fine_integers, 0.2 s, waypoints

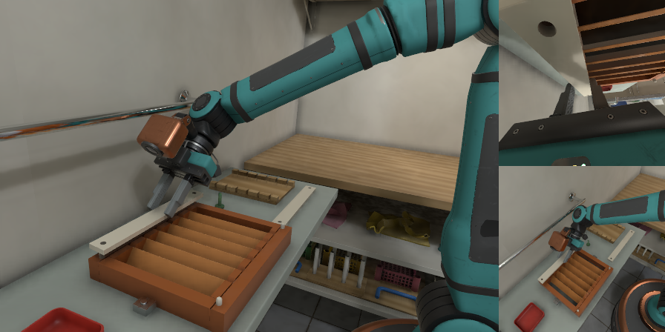R 562 332 71, -8 71 -70, -98 -19 -8, 30. Camera 96 704 345, 56 -77 -30, -80 -60 6
56177,33180,7112,-19445,15436,7367,2967

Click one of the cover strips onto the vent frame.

56790,33346,6572,-19475,15640,7596,0
